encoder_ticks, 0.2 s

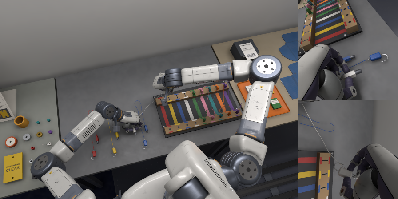R joints 106 43 -116 113 70 -62 23, 527 -179 966, 3 -45 -89, 68 66 -31, 4, tips 18 33 106, 18 60 108, 7 44 66, -10 42 59, -22 41 53. L joints 56 32 -76 94 94 -64 -32, 430 24 834, -28 2 -96, -2 100 3, 2, tips 18 -34 106, 18 -58 108, 7 -43 67, -10 -41 59, -21 -41 53. Torso joints 709. Base. Camera 44 86 1936, 43 -16 -89, -34 -94 0
3259,2535,729,3338,2844,1346,2314,4,18,33,106,18,60,108,7,44,66,-10,42,59,-22,41,53,2684,2416,1184,3122,3115,1319,1680,2,18,-34,106,18,-58,108,7,-43,67,-10,-41,59,-21,-41,53,709,0,0,2048

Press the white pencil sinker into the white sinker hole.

3263,2525,715,3339,2788,1310,2368,2,18,35,105,18,57,107,7,45,66,-10,42,59,-21,41,53,2708,2437,1188,3233,3056,1336,1744,0,17,-35,105,19,-56,107,7,-43,67,-10,-41,59,-21,-41,53,708,0,0,2048
